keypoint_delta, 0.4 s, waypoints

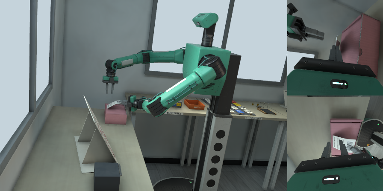R -193 550 2023, 2 100 -4, 94 -1 33, 28. L -98 604 1979, -89 14 44, 17 99 3, 0. Base. Camera 737, 3 26 97, 99 -12 0

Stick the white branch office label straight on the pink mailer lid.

R481511518494500507499501489 L500500499500495501501504501 B500500500
